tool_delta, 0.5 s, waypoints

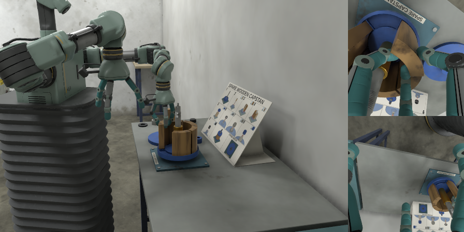R -180 272 951, 0 100 0, 12 0 99, 142, tips 0 -82 147, 71 41 147, -71 41 147. L -43 444 1300, 2 100 0, -94 2 35, 28, tips 0 27 147, 16 -11 147, -17 -10 147. Base. Camera 599, 0 30 95, 100 0 0

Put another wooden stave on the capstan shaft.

R500500500500500500500 L500500511500500500485t500482492i499513497m500511497 B500500500
